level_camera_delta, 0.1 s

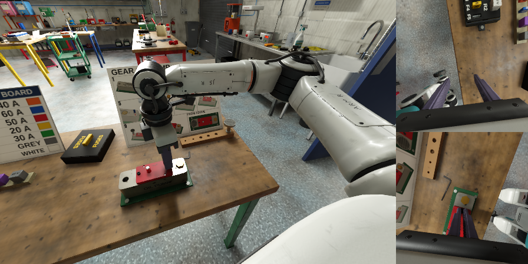R -94 369 286, 0 100 0, 42 0 -91, 8. L -409 337 59, 0 100 0, -30 0 95, 74. Base. Camera 458, 0 65 76, 100 0 0

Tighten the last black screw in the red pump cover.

R500500500500503500515 L500500500500500500500 B500500500
